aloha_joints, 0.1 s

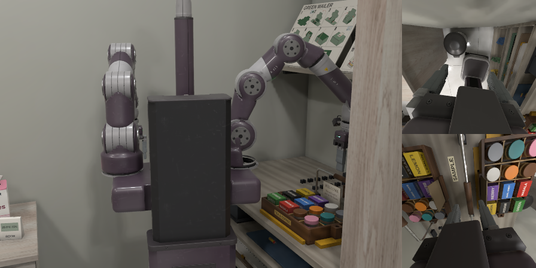R joints 99 13 21 101 3 47 63, 13 -547 175, 5 3 -100, -27 96 2, 44. L joints -4 10 36 93 0 41 4, 429 162 133, 0 0 -100, 0 -100 0, 94. Torso joints 724. Base. Camera -1274 142 605, 96 -15 -22, -16 -99 -1
[-0.069, 0.183, 0.623, 1.623, 0.001, 0.715, 0.068, 1.00, 1.728, 0.220, 0.367, 1.766, 0.057, 0.824, 1.097, 0.47, 0.724, 0.000, 0.000, 0.000]

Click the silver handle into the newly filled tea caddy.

[-0.069, 0.182, 0.623, 1.623, 0.000, 0.714, 0.069, 1.00, 1.702, 0.218, 0.389, 1.787, -0.004, 0.752, 1.235, 0.47, 0.724, 0.000, 0.000, 0.000]
